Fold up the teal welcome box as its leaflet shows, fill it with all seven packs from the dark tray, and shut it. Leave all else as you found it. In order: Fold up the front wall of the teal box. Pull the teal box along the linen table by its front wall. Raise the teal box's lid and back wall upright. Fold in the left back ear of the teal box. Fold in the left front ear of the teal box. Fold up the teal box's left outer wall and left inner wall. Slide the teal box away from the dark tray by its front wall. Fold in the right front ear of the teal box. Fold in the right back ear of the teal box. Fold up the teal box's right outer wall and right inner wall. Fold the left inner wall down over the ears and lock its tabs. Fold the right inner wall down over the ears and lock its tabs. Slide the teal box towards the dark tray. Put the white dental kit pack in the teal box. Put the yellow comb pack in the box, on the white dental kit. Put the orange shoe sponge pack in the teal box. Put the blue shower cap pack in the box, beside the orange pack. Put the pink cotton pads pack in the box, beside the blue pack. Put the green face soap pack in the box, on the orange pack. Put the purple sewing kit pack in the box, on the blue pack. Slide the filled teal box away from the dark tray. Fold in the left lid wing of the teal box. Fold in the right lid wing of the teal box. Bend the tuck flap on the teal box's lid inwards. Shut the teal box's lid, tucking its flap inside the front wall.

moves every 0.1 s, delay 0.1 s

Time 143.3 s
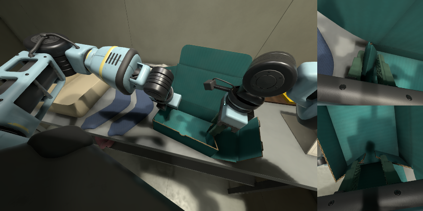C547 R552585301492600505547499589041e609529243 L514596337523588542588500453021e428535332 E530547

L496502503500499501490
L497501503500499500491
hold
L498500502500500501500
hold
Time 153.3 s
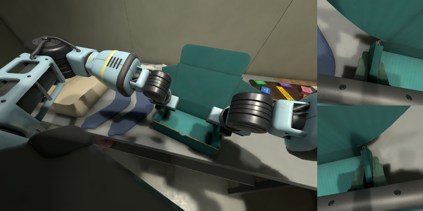C547 R564596311523588542588500452011e610530243 L513599338521589540588500453009e428536333 E530547

R499520503
R498520503499500501490
R498513503
R498508503500499502504
R498504503
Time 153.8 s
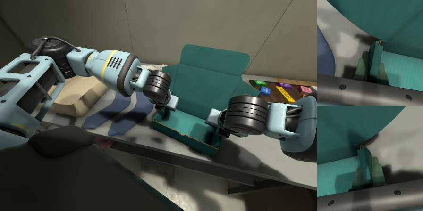C547 R564598311524588541588499452009e610531243 L513599338521589540588500453009e428536333 E530547

R498501503500500501506
R498504503
R498507503
R498511503
R498514503e498505503
R498518503e500506502
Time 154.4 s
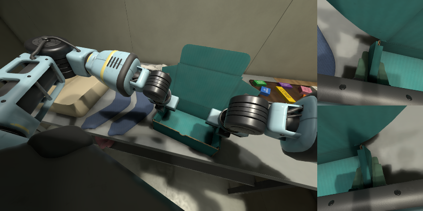C547 R564599311523588541588499452009e610531244 L513600338521589540588500453009e428536333 E530547

R498520503e499508503
R498520504501499501500
hold
hold
R499507504501499500516
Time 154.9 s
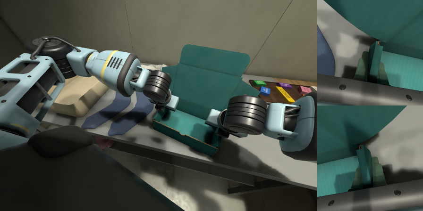C547 R564600311523589540587499452010e610531244 L513599339521589540588500453009e428537333 E530547

R498496503
R497485500
R496475495 L500515502501500499504
R495467490e501478492 L501510502
R495462486500500500524e500474490 L502503503
